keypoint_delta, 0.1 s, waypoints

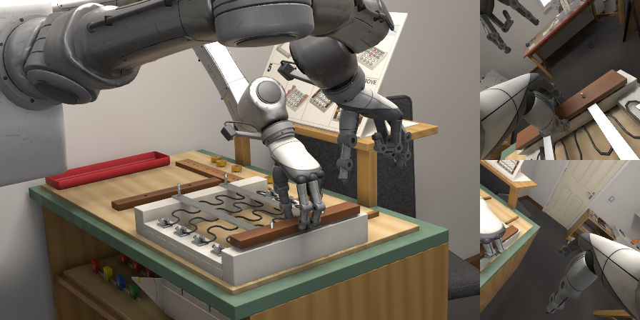R 186 357 1216, 0 100 0, 82 0 57, 104, tips 9 -10 133, 26 112 135, 7 113 135, -11 43 72. L 81 499 1389, 2 100 0, -58 1 82, 33, tips 15 -26 134, 26 -76 135, 7 -76 135, -11 -46 60. Base. Camera 592, -1 26 96, 100 5 0

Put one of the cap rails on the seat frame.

R500500500501500499499500501t500500500i499500500r500500501 L500499500498501504503500496t500503500i500497500m500497500r500501501 B499500500
